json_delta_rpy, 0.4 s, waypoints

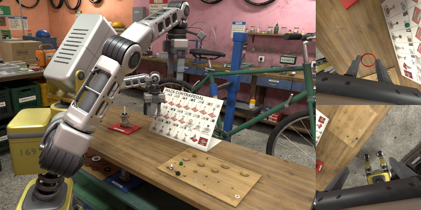R 404 26 497, 0 0 -100, 0 -100 0, 110. L 427 474 182, 0 0 -100, 100 2 0, 40. Base. Camera 153 -822 661, 21 93 -31, 98 -21 3

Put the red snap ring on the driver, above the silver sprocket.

{"right": {"position": {"x": -0.3, "y": 0.0, "z": 0.1}}, "left": {"position": {"x": -75.1, "y": 125.4, "z": 0.0}, "rotation": {"roll": 0.1, "pitch": -0.1, "yaw": 5.4}, "grip": 0.27}}
